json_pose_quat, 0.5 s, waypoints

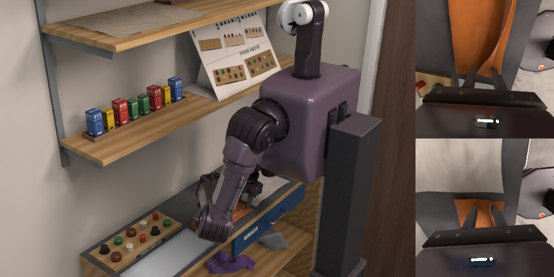R 387 -183 845, 20 0 -98, -98 0 -20, 35. L 388 23 847, 20 0 -98, -98 0 -20, 35. Base. Camera -575 1154 1966, 58 -68 -45, -76 -64 -1
{"right": {"position": [0.387, -0.183, 0.845], "rotation": [0.071, -0.705, 0.702, -0.070], "gripper": 0.035}, "left": {"position": [0.388, 0.023, 0.847], "rotation": [0.068, -0.703, 0.704, -0.071], "gripper": 0.035}, "base": [0.000, 0.000, 0.000]}

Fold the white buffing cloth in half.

{"right": {"position": [0.385, -0.183, 0.845], "rotation": [0.051, -0.707, 0.704, -0.049]}, "left": {"position": [0.386, 0.024, 0.846], "rotation": [0.051, -0.705, 0.706, -0.051]}}
